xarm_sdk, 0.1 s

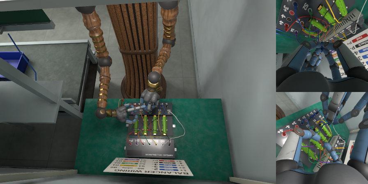R 577 23 204, -16 82 -55, 98 20 1, 21, tips 0 -20 163, 146 0 157, 0 21 163, -146 0 157. L 547 107 229, 51 -18 -84, 7 98 -16, 6, tips 0 13 178, 13 -1 178, 0 -13 177, -13 1 178. Base. Camera 931 176 1466, -39 -11 -92, -4 99 -10
right.set_servo_cartesian([577.5, 22.9, 203.6, 178.6, -56.5, 102.5])
right.set_gripper_position(92)
right.move_thumb(0.0, -20.2, 162.6)
right.move_index(146.2, -0.1, 157.3)
right.move_middle(0.2, 20.6, 163.0)
right.move_ring(-146.4, -0.1, 157.0)
left.set_servo_cartesian([547.1, 106.7, 228.8, -169.0, 31.1, -178.4])
left.set_gripper_position(28)
left.move_thumb(0.0, 13.2, 178.2)
left.move_index(13.2, -1.2, 178.0)
left.move_middle(0.5, -12.8, 177.1)
left.move_ring(-12.5, 1.4, 177.7)
base.move(0.0, 0.0, 0.0)

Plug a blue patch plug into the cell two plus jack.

right.set_servo_cartesian([562.7, 15.8, 193.1, 187.8, -51.6, 90.5])
right.set_gripper_position(93)
right.move_thumb(0.0, -20.4, 163.0)
right.move_index(146.8, 0.0, 156.7)
right.move_middle(0.2, 20.3, 162.8)
right.move_ring(-146.2, 0.3, 157.3)
left.set_servo_cartesian([529.2, 113.4, 222.6, -168.4, 26.0, -170.6])
left.set_gripper_position(0)
left.move_thumb(0.0, -2.1, 168.7)
left.move_index(-10.1, -0.2, 163.1)
left.move_middle(0.5, 9.0, 163.6)
left.move_ring(10.0, 0.3, 163.3)
